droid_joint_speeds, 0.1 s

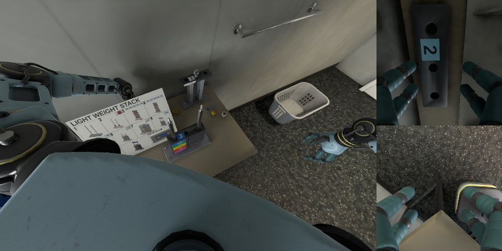R joints 39 72 -53 91 -104 78 11, 443 -439 162, 0 0 -100, -100 -7 0, 64, tips 19 -40 131, 19 40 131, -19 40 131, -19 -41 131. L joints 74 70 -119 82 -89 46 -123, 403 460 49, 0 0 -100, -72 -69 0, 61, tips 19 39 131, 19 -39 131, -19 -39 131, -19 39 131. Torso joints 777. Base. Camera 112 22 716, 42 15 -90, 34 -94 0

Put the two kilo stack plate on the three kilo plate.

[0.00, 0.00, 0.00, 0.01, 0.00, 0.00, 0.00, 0.43, 0.000, 0.000, 0.000, 0.000, 0.000, 0.000, 0.000, 0.000, 0.000, 0.000, 0.000, 0.000, -0.12, -0.15, 0.01, -0.20, 0.07, -0.10, 0.01, 0.45, 0.000, 0.000, 0.000, 0.000, 0.000, 0.000, 0.000, 0.000, 0.000, 0.000, 0.000, 0.000, 0.000, 0.000, 0.000, 0.00]
